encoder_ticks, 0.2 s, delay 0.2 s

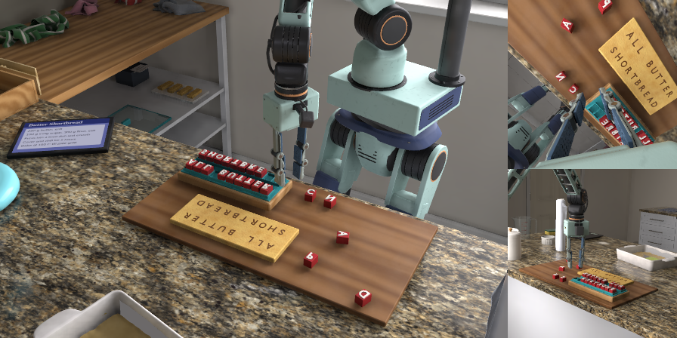R joints 26 29 46 114 -28 49 -43, 459 79 96, 0 0 -100, 98 -22 0, 34. Torso joints 417. Base. Camera 1244 753 785, -59 -59 -55, -70 72 -2
2349,2379,2567,3339,1730,2603,1561,34,417,0,0,2048

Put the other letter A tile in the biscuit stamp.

2107,2421,2459,3249,1762,2611,1999,34,417,0,0,2048
